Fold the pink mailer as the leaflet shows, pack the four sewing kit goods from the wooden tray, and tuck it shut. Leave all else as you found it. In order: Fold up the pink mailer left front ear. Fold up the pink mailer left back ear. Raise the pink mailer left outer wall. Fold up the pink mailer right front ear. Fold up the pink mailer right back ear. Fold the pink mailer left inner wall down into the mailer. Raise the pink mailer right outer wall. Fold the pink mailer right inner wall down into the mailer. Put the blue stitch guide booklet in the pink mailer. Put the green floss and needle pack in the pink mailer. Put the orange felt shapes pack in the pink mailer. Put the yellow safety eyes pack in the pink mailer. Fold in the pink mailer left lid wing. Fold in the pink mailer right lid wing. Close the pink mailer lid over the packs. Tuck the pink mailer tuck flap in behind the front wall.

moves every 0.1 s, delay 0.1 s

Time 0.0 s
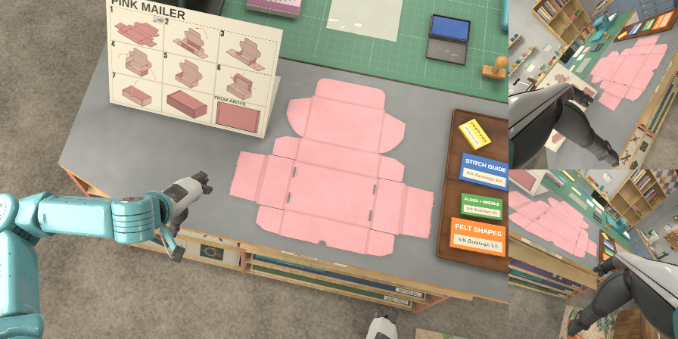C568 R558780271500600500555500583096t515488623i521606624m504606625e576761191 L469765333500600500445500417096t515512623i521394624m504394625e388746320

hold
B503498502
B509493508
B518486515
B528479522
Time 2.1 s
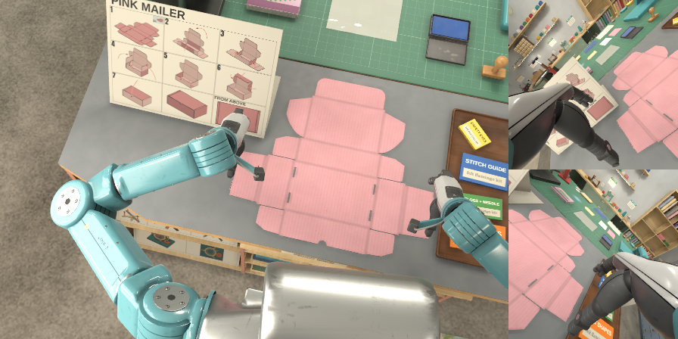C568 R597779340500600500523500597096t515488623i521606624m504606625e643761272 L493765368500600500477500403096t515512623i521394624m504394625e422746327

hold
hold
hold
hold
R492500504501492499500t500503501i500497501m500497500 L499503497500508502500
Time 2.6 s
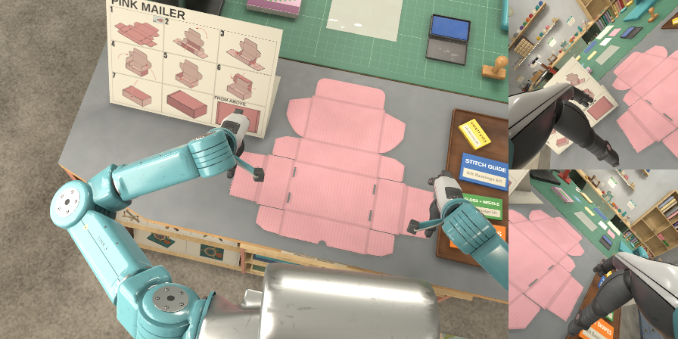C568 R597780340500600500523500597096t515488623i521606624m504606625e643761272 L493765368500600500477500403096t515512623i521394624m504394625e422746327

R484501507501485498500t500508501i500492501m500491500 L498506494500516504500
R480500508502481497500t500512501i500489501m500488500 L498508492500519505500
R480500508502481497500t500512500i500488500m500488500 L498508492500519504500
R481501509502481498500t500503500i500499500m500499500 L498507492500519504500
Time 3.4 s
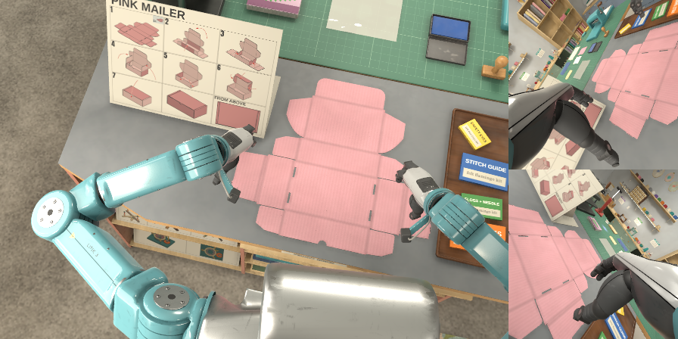C568 R584780346505600506477496597068t515507625i521589626m504591625e640761277 L491770362489599504437496423096t515512623i521394624m504394625e414743321

R481501509501481497500i500501500 L498507492500519504500
R481501508501481497500 L498508492500519504500
R481501508502481498500t500498500i500499500 L497508492500519505500
R481500508502481498500 L497508492500519505500
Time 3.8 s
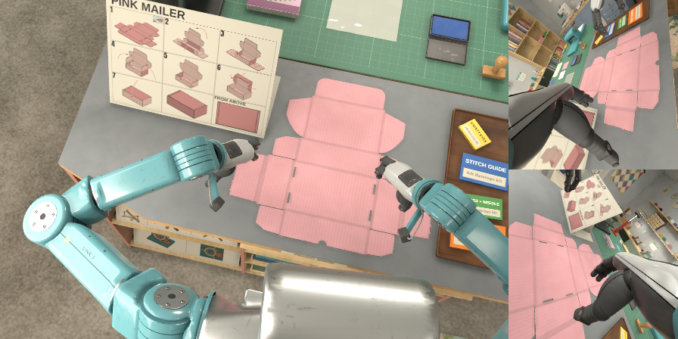C568 R576780350507599509451495587070t515505624i521590626m504590625e637760282 L490773359484598508418491443096t515512623i521394624m504394625e412742319

R481500508502481498500 L498508492500519505500
R481500509502481498500 L497508492500519505500
R481501509502481498500 L497507491500519505500
R481500509502482498500 L497507491500519504500
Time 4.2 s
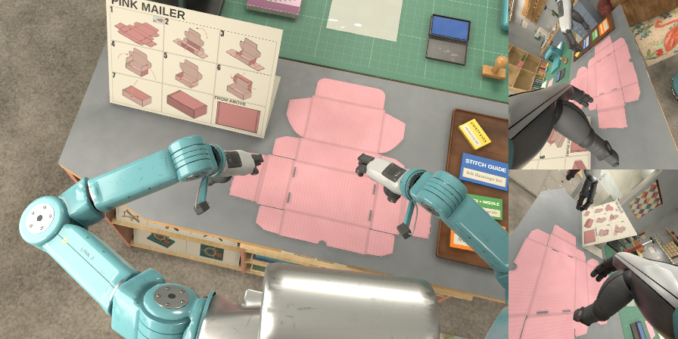C568 R568780354507599514429495570070t515504624i521589626m504590625e634759288 L489777356480597514406485468096t515512623i521394624m504394625e410741318

R481501508502482498500 L498508491500519504500
R481500508502481497500 L498508492500519505500
R482500507502482497500 L498507492500518505500
R489500505501489499500 L498504495500511503500
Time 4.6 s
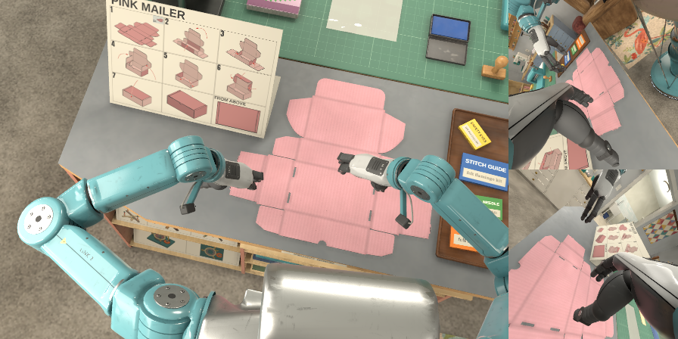C568 R559780358507598519411497545070t515504624i521589626m504590625e628756296 L487780352478595521403477498096t515512623i521394624m504394625e410741317

R496500502500496500500
hold
hold
hold
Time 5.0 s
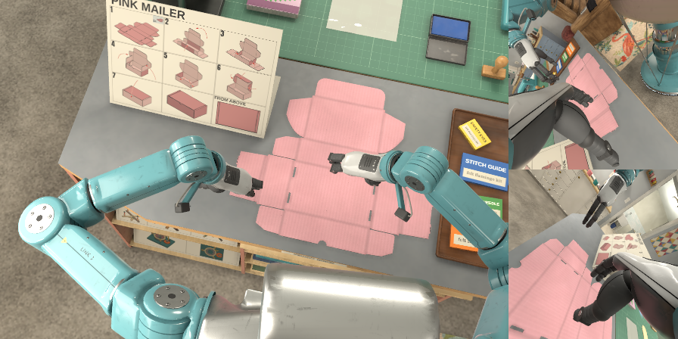C568 R557780359506598520408497539070t515504624i521589626m504590625e627756297 L487781351477595522403476505096t515512623i521394624m504394625e410741317

Re505493501
Re511482503
Re514475504
Re513472504
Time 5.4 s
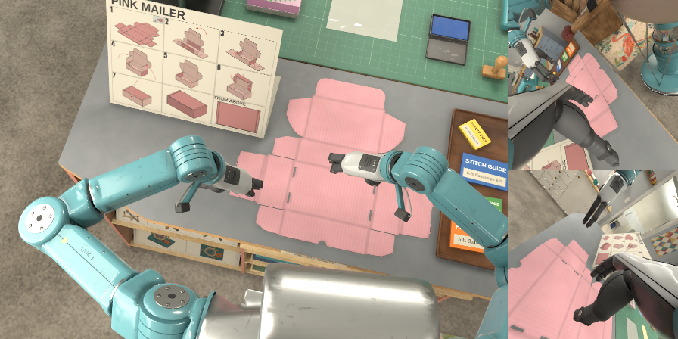C568 R557781359506598520408498539070t515504624i521589626m504590625e631750298 L487781351477595522403476505096t515512623i521394624m504394625e410741317

Re511471504
Re510471504
Re507476504
hold
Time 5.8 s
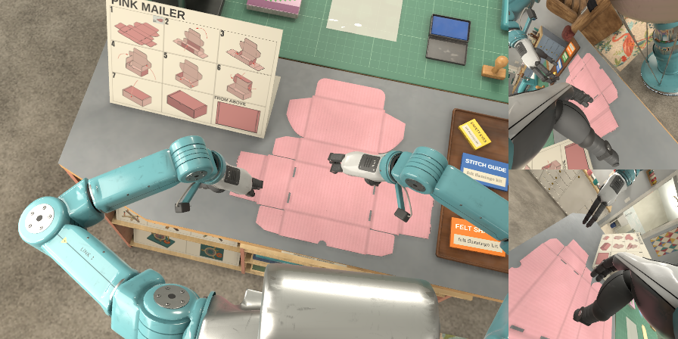C568 R557781359506598520408498539070t515504624i521589626m504590625e635739299 L487781351477595522403476505096t515512623i521394624m504394625e410741317

L500500500
hold
hold
Le499495501
Le498488502
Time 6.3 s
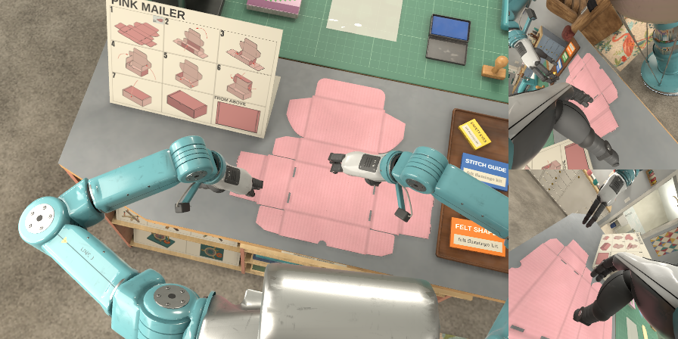C568 R557781359506598520408497539070t515504624i521589626m504590625e635738300 L487781351477595522403476505096t515512623i521394624m504394625e410741317

Le497484502
Le497484502
Le496485501
Le498487501
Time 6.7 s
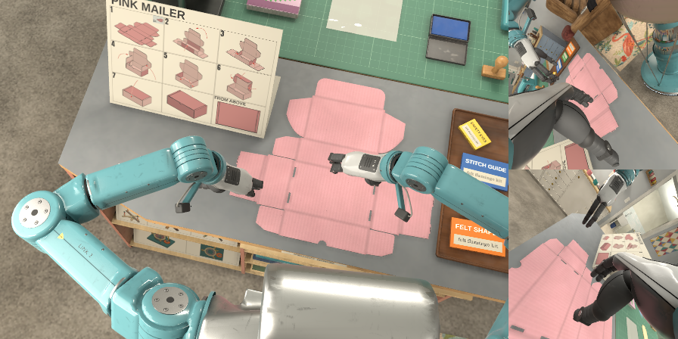C568 R557781359506598520408497539070t515504624i521589626m504590625e635738300 L487781351477595522403476505096t515512623i521394624m504394625e409736318

hold
hold
hold
hold
R500501500 L500501500
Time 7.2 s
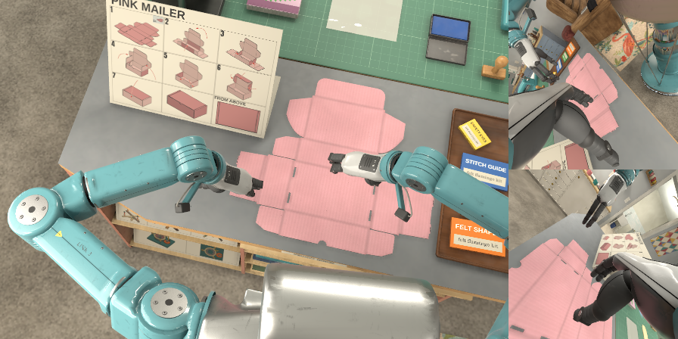C568 R557781359506598520408497539070t515504624i521589626m504590625e635738299 L487781351477595522403476505096t515512623i521394624m504394625e409733318

R500505500e500511500 L500505500e500508501
R500513501e499525500 L500513500e501519501
R500521501e498535501 L500521501e501528502
R500527501e498539501 L500526501499500500500e501531502
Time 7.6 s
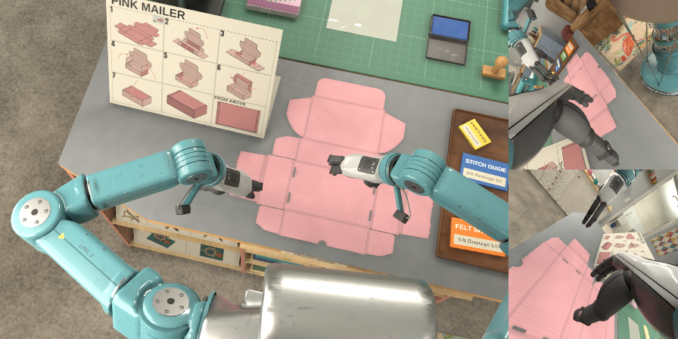C568 R557784359506598520408497539070t515504624i521589626m504590625e635743300 L487785351477595522403476505096t515512623i521394624m504394625e409736318

R500529500e499539501 L500529500e501532502
R500526500500500500500e499535501 L500526500e500530502
R501522500e500531502 L500522500e500526502
R500521500e500529503 L500520500e500525502
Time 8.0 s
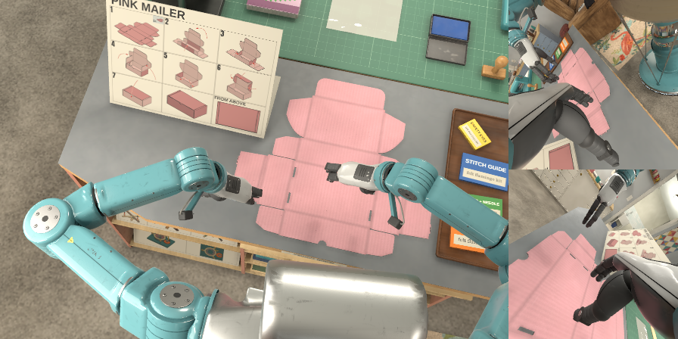C568 R557797359506598520408497539070t515504624i521589626m504590625e634762300 L487797351477595521403476505096t515512623i521394624m504394625e409752319

R500520500e500529503 L500520500e500524502
R500520500e500529503 L500520500e500524502
R500518500e500529503 L500518500e500524502
R499513499e500527505 L500513499501500500500e500522503
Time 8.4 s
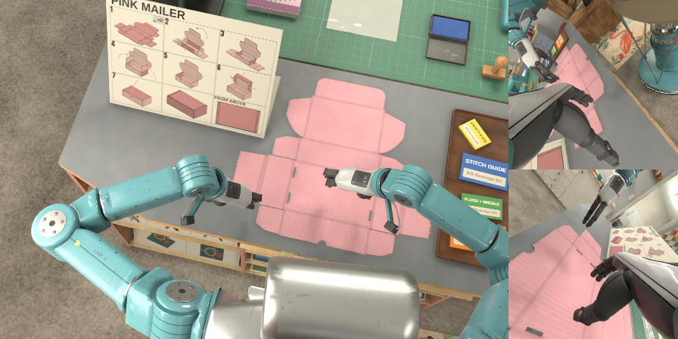C568 R557805359506598520408497539070t515504624i521589626m504590625e634771301 L487804351477595521403476505096t515512623i521394624m504394625e409759320

Re499517503 Le500514502
R500499500
hold
hold
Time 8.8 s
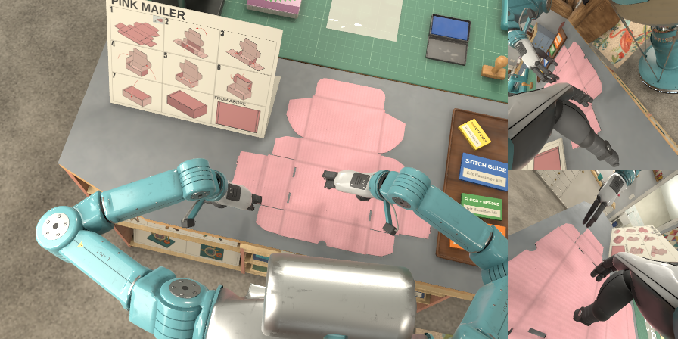C568 R557806359506598520408497539070t515504624i521589626m504590625e634778302 L487806351477595522403476504096t515512623i521394624m504394625e408765321

hold
hold
R501517501501500500500 L501505501500501500500
R502532502 L502508503
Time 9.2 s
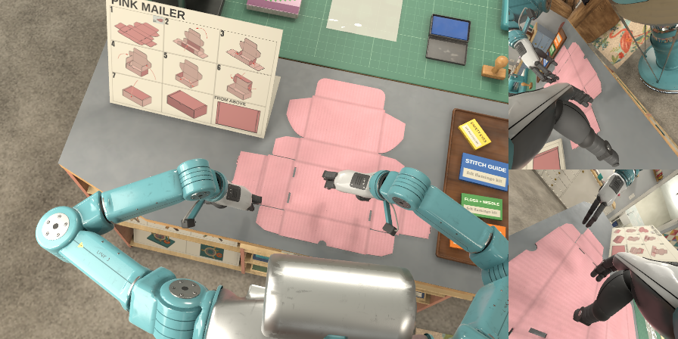C568 R557808359506598520408497539070t515504624i521589626m504590625e634779302 L487807351477595522403476505096t515512623i521394624m504394625e409766321

R502529502 L502507503
R501516501
R500509500
R500509499
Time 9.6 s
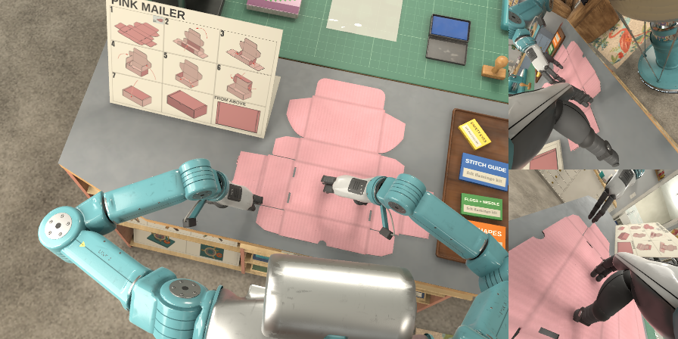C568 R558816360506598521408497539070t515504624i521589626m504590625e634782299 L487809352478595522403476505096t515512623i521394624m504394625e409767321

R501510500
hold
Ri500501500
Rt502502501
hold
Rt503502501
hold
Rt503503500i501502500 L501500502
Rt502503500i500499500m500499500
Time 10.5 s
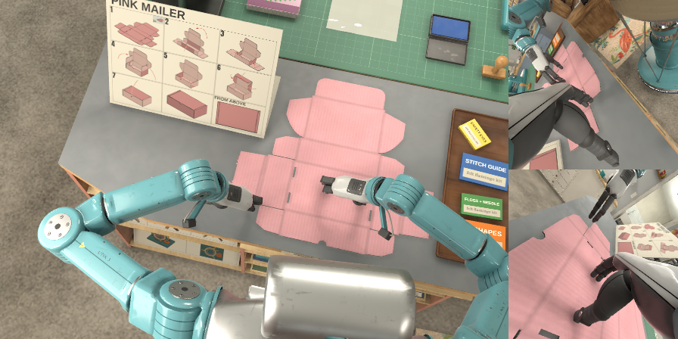C568 R557816360506598521408498539071t514503625i521589625m504590625e633782300 L487809352478595522403476505096t515512623i521394624m504394625e409767321

Rt502507500i500496500m500497500
hold
Rt501505500i500497500m500499500
Ri500498500
Rt501504500i500499500m500501500 L500503501
R502511501t501503501 L501508501
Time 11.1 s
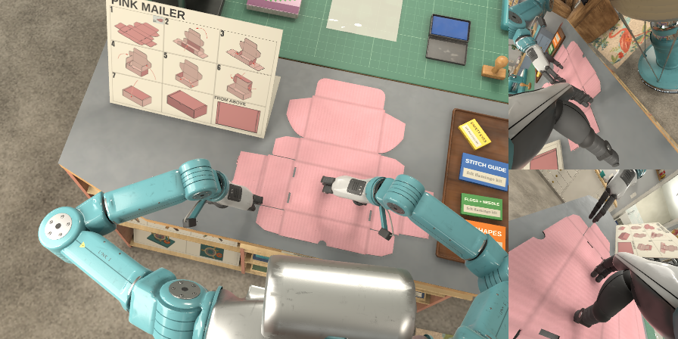C568 R557816360506598521408497539070t514503624i521589625m504588625e633783300 L487809352478595522403476505096t515512623i521394624m504394625e409767321

Rm500501500 L502512501
L502514501
Rm500501500 L504511500499500500500
Rt501503500 L506506500
